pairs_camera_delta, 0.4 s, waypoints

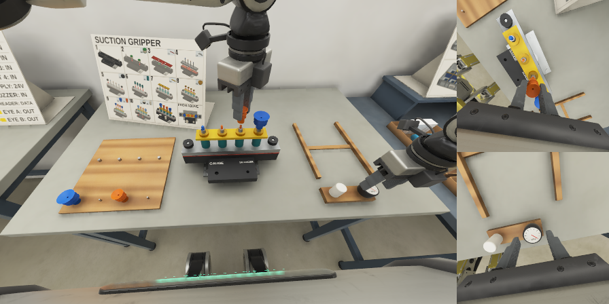R 390 85 398, 0 61 79, 100 -4 4, 53. L 32 -98 363, 0 61 79, 60 -63 49, 24. Base. Head -3 52. Camera 425, 0 -61 -79

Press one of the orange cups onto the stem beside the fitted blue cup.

R: position x=-1 y=-1 z=-1 | L: position x=+0 y=+4 z=+5 rotation rx=+0.1 ry=+0.1 rz=+0.1 grip=-5 | base forward=+0 left=+0 turn_left=+0.0 | head pan=+0.0 tilt=-0.1
